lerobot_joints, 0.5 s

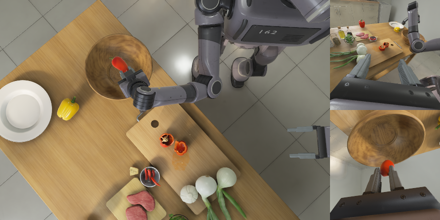R joints 62 -8 50 101 -105 -105 55, 289 -528 212, -55 -40 -73, 55 -83 4, 23. L joints 68 28 -41 87 -76 72 -36, 514 43 310, 9 -91 -41, -100 -9 0, 72. Torso joints 427. Camera 531 -368 1236, -11 -1 -99, -6 100 0
{"right_j1.pos": 62.4, "right_j2.pos": -8.2, "right_j3.pos": 49.8, "right_j4.pos": 100.5, "right_j5.pos": -105.4, "right_j6.pos": -104.8, "right_j7.pos": 54.8, "right_grip.pos": 25, "left_j1.pos": 67.8, "left_j2.pos": 28.2, "left_j3.pos": -40.6, "left_j4.pos": 87.3, "left_j5.pos": -75.6, "left_j6.pos": 71.5, "left_j7.pos": -35.8, "left_grip.pos": 76, "t1.pos": 426.6}

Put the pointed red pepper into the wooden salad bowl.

{"right_j1.pos": 55.6, "right_j2.pos": -10.6, "right_j3.pos": 54.0, "right_j4.pos": 102.3, "right_j5.pos": -99.4, "right_j6.pos": -101.4, "right_j7.pos": 60.0, "right_grip.pos": 17, "left_j1.pos": 67.8, "left_j2.pos": 28.2, "left_j3.pos": -40.6, "left_j4.pos": 87.3, "left_j5.pos": -75.6, "left_j6.pos": 71.5, "left_j7.pos": -35.9, "left_grip.pos": 76, "t1.pos": 427.1}
